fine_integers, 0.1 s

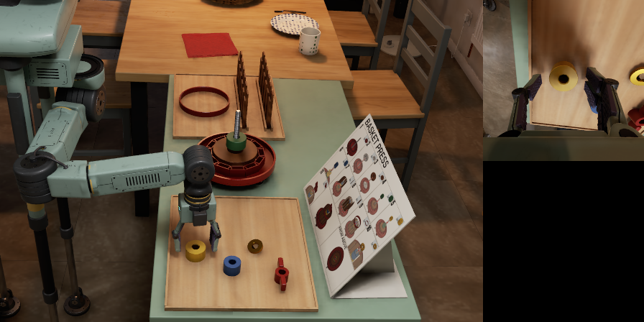R 543 -350 50, 0 0 -100, 99 17 0, 77. Base. Camera 522 -1548 1187, 8 80 -59, 100 -5 7
54326,-35034,5007,-20205,-24043,-24,7665,0,0,0

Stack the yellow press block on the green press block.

54319,-34968,3851,-20207,-24033,-7,7669,0,0,0
